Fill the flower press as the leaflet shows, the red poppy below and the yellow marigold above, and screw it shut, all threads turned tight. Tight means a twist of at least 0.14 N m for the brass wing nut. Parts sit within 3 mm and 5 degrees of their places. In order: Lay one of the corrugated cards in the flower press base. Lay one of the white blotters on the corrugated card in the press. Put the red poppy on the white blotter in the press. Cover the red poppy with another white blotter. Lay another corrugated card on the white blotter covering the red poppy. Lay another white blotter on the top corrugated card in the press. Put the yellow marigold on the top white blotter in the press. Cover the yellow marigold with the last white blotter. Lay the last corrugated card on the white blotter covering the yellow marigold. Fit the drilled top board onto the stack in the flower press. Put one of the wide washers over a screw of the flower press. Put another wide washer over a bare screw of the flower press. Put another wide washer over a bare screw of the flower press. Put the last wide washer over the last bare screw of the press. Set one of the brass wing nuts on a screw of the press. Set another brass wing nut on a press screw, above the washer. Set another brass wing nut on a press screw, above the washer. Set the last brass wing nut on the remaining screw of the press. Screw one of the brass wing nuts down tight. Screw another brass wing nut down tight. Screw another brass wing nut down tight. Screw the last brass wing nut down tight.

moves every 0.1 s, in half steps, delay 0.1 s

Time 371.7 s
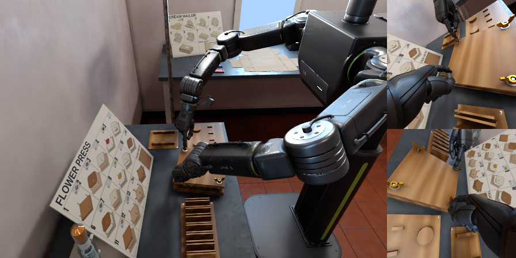C538 R492659447516596524450529419000t528566580i524593602m505534554r492531549l482531546e533591517 L492662387506599492561490422000t528434579i527404600m504467554r492468550l482469546e553578336

L493502483500500500500
L488502484i499506502
L485502486i498506502
L484502490i496505502
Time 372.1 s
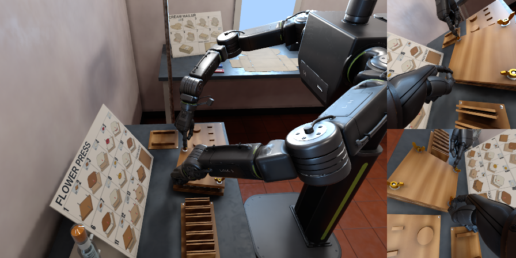C538 R492659447516596524450529419000t528566580i524593602m505534554r492531549l482531546e533591517 L491663385506599492561490421000t528434579i528408602m504467554r492468550l482469546e553578335

L481502493
L482502497i496502501
L480500499
L480500504
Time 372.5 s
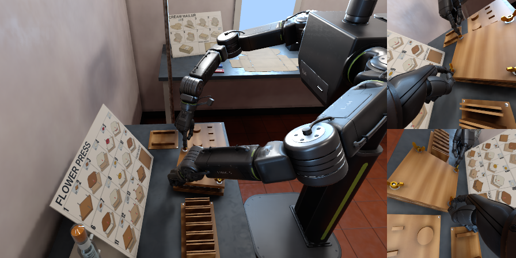C538 R492659447516596524450529419000t528566580i524593602m505534554r492531549l482531546e533591517 L488663384506599492561490421000t528434579i526412603m504467554r492468550l482469546e553579336

L480500507i497499500
L484502512i496498499
L486502515i496497499
L490502516i497494498
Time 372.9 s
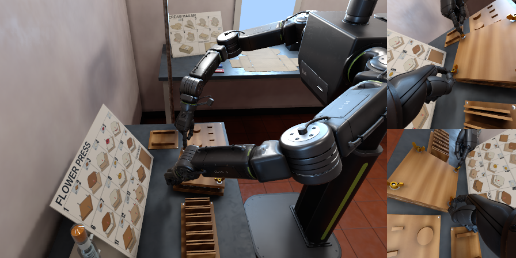C538 R492659447516596524450529419000t528566580i524592602m505534554r492531549l482531546e533591517 L486663385506599492561490421000t528434579i523414604m504467554r492468550l482469546e552580338

Ri498496502 L492500518
L495500518i500494498
L499500520i500493498
L502500520i501492497
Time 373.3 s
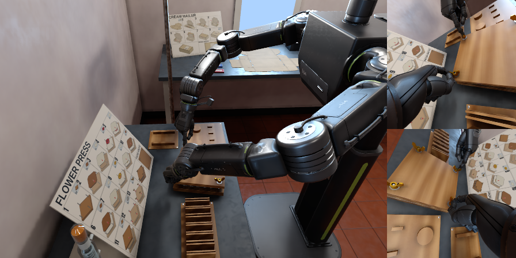C538 R492659447516596524450529419000t528566580i524592602m505534554r492531549l482531546e533591517 L485663387506599492561490422000t528434579i521413604m504467554r492468550l482469546e550580339

Ri498497501 L506500519
L510500518i502492497
Ri498498500 L513500515
Ri498497501 L515502511
